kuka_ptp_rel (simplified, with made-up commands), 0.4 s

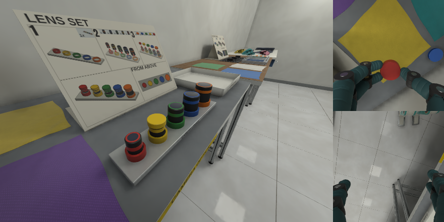R joints 82 83 -38 115 104 -108 -35, 412 -295 255, 1 0 -100, 0 100 0, 126, tips 0 -75 146, 12 74 147, -12 74 147. L joints 105 133 -97 115 -76 81 118, 272 555 172, 1 0 -100, -43 90 0, 27, tips 0 27 145, 12 -18 147, -12 -17 147. Torso joints 446. Base. Head 20 32. Camera 189 31 208, 80 29 -53, 34 -94 0

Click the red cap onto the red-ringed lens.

R: PTP_REL {A1 -0.08, A2 -0.07, A3 -0.08, A4 -0.08, A5 -0.09, A6 0.04, A7 -0.07}
L: PTP_REL {A1 4.18, A2 2.35, A3 6.03, A4 13.50, A5 1.95, A6 6.27, A7 4.55}
L: GRIP(12.8)
L: SET_index({index_x 0.0, index_y 1.6, index_z -1.1})
